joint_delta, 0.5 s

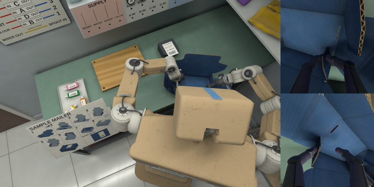R joints 65 22 -67 68 -70 -16 -13, 485 -135 57, 15 36 -92, -73 67 14, 49, tips 0 -35 147, 0 30 147. L joints 73 14 -93 81 -59 -28 77, 468 76 40, 33 -20 -92, -28 91 -30, 0, tips 0 2 141, 0 -9 147. Torso joints 502. Base. Camera -126 131 1173, 35 14 -93, 27 -96 -4

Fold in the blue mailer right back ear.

R501533509515488520488491t500510499i500500500 L493492493481506505490500t500477485i500547463 B500500500
